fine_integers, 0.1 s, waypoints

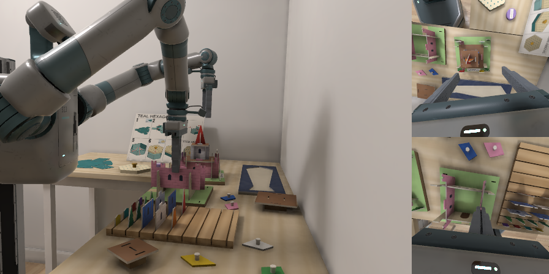R 455 68 113, 0 0 -100, -26 -97 0, 2. L 599 443 288, 0 0 -100, 0 100 0, 128. Base. Camera 429 -990 340, 12 99 -11, 99 -11 3
45539,6797,11340,-31141,4122,12,206,59852,44261,28777,8,31403,-63,12800,0,0,0

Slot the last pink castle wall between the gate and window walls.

45550,6758,10973,-31139,4113,-3,6,59868,44239,28797,6,31423,13,12800,0,0,0
